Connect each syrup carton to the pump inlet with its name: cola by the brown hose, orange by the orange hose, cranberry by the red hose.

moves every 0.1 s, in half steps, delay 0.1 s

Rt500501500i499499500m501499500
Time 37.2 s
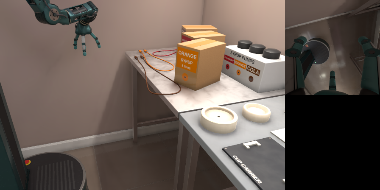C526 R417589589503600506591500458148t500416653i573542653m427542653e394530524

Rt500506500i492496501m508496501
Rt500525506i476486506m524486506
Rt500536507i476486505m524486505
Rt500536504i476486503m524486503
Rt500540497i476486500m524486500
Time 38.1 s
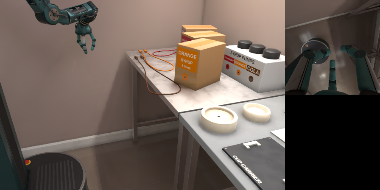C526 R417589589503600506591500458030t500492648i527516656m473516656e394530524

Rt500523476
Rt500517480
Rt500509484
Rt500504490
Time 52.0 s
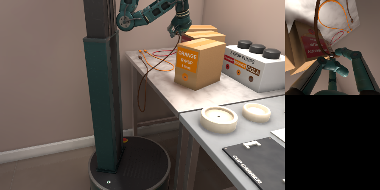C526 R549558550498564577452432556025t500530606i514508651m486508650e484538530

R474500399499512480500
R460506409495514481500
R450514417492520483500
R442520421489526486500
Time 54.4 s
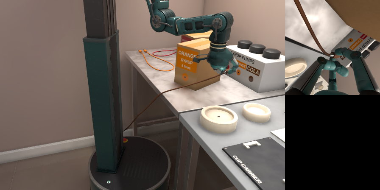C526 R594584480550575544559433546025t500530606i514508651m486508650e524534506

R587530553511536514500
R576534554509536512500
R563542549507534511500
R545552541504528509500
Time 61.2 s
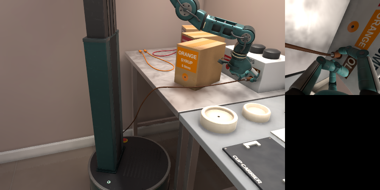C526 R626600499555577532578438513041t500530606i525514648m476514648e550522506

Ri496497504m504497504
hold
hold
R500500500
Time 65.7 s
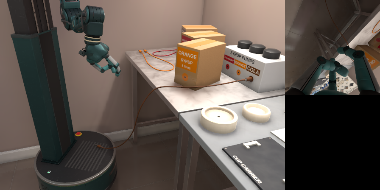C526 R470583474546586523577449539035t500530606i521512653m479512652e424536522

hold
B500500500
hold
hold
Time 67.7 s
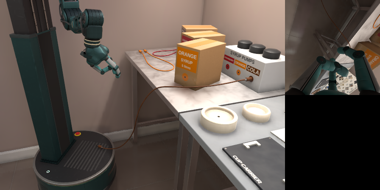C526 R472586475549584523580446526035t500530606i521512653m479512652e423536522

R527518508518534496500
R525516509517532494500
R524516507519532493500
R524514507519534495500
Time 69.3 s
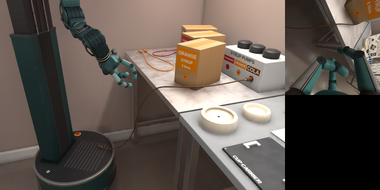C526 R489594479570571510553458426035t500530606i521512653m479512652e425534517

R509500502525526502500
R509500502526526504500
R507500503526528504500
R507500503524526505500
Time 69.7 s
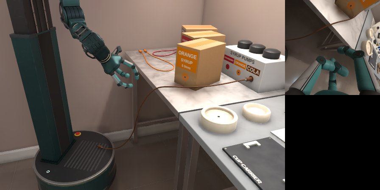C526 R491594480570571509538475411035t500530606i521512653m479512652e425533515

R502500501515516503500
hold
hold
hold
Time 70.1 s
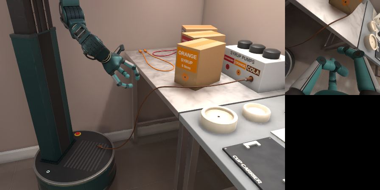C526 R491594480569572509529483406035t500530606i521512653m479512652e425533514

R498508517497486495500
R494516534493472489500
R492520545490466486500
R492520543490464486500
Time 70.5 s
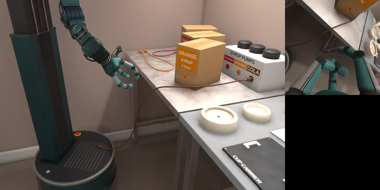C526 R490596485571568515540479411035t500530606i521512653m479512652e425533515

R492520543491464488500
R494516543491464488500
R492516543491464488500
R489516542491466488500
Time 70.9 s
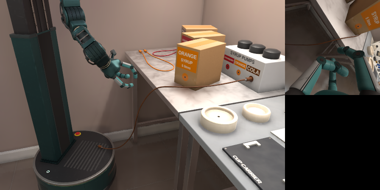C526 R489600494572563530558468425035t500530606i521512653m479512652e426534516

R489516542491466490500
R489514542491464490500
R489512542491464490500
R489512542491464488500
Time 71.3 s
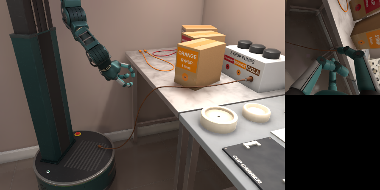C526 R486603503568559544572459444035t500530606i521512653m479512652e426534518

R489512542493464487500
R487512540493464489500
R487512540491464490500
R486512538491464488500
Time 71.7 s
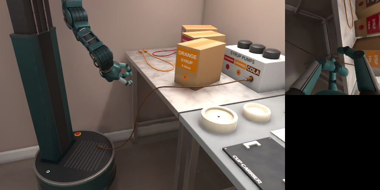C526 R483605512560556557580450467035t500530606i521512653m479512652e427535520

R486512538493466487500
R486512538493466487500
R486512538493464487500
R486510538493464487500
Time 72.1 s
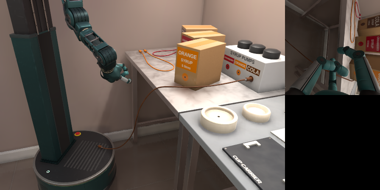C526 R480608520549555568580441490035t500530606i521512653m479512652e427535523

R484510537493464487500
R486512536493466487500
R486512536493464487500
R486512534493464489500
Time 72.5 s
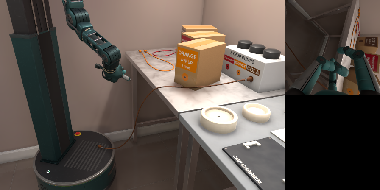C526 R477610528535554576574434513035t500530606i521512653m479512652e427536526

R486512534493466489500
R486512534493466487500
R486512534493464487500
R486512534493464489500
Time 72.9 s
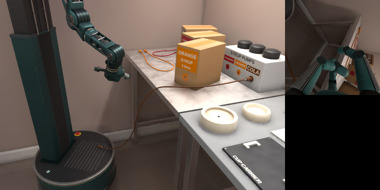C526 R473613536519556581562429534035t500530606i521512653m479512652e426537530

R486514534495464489500
R485514532495464487500
R485514530495464487500
R485512532495464487500
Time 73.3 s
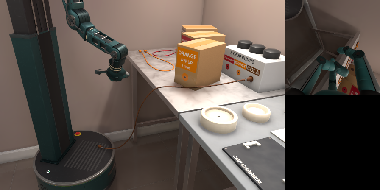C526 R470616542503558581544426551035t500530606i521512653m479512652e426538533

R485512532495466489500
R485512530495466489500
R485514530495464487500
R485514530495464487500
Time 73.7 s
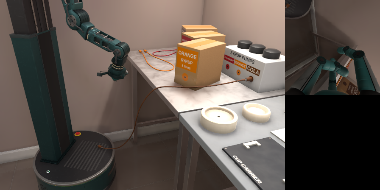C526 R466618549487561578523425562035t500530606i521512653m479512652e424538537

R485512530495464487500
R482510529495466487500
R480510529497466486500
R482510529497464486500
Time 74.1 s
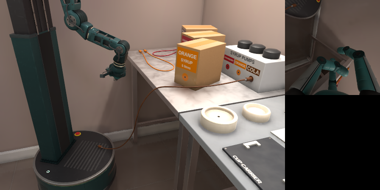C526 R462621555474566570499427568035t500530606i521512653m479512652e421539540

R480510527497464486500
R482510527497466486500
R480510527497466486500
R480510527497464486500
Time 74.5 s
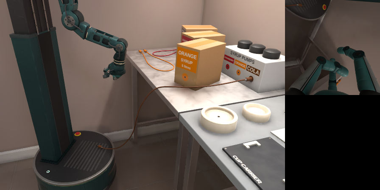C526 R458623560463571561474430566035t500530606i521512653m479512652e417540542

R480510527497464486500
R480510527497466486500
R480508527497466486500
R479508525497468488500
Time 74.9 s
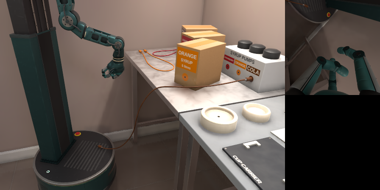C526 R453625566456576548451435558035t500530606i521512653m479512652e412540544

R487506515498480492500
R495502505499492496500
hold
hold
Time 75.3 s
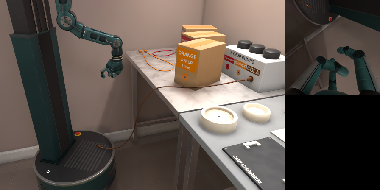C526 R451626568454579541441439552035t500530606i521512653m479512652e409540543

hold
R500504500
R500510500e500510500
R500516500e500518500
R500522500e498526500
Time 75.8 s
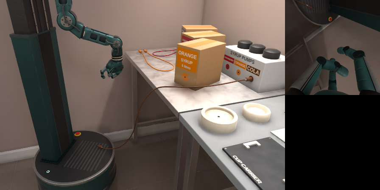C526 R451627568454579541441439552035t500530606i521512653m479512652e409541543

R500528500e500530500
R500536500e500538500
R500542500e500542500
R500548500e502544501
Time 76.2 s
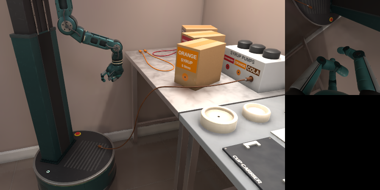C526 R451633568454579541441438552035t500530606i521512653m479512652e409547543

R500554500e506544501
R502554500e506544501
R500546500e502544500
R500540500e498542500
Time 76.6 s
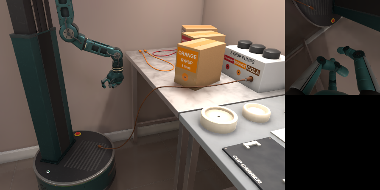C526 R451644568454579541441438552035t500530606i521512653m479512652e410556544

R500540500e498542500
R500542500e500544500
R500544500e500544500
R500544500e500544500
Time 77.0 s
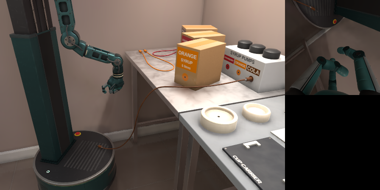C526 R451653568454579541441438552035t500530606i521512653m479512652e410565544

R500544500e500544500
R500542500e500544500
R500540500e498542500
R500544500e500542500
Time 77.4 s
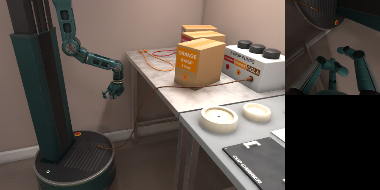C526 R451662568454579541441438552035t500530606i521512653m479512652e410574544

R500544500e500544500
R500542500e500544500
R500540500e498544500
R500544500e500544500
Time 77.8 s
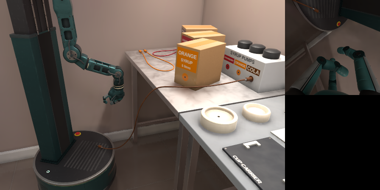C526 R451671568454579541441438552035t500530606i521512653m479512652e410583544

R500546500e500544500
R500544500e500544500
R500544500e500544500
R500544500e500544500
